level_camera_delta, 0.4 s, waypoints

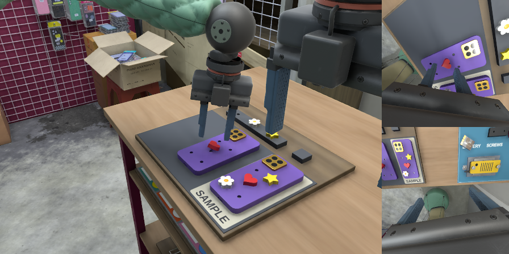R 126 182 259, 0 100 0, 65 0 -76, 110. L 38 356 560, -13 99 -7, 99 12 -12, 41. Camera 426, -2 52 85, 100 3 0

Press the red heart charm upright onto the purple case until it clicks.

R500500500500500500500 L507501504475586508500
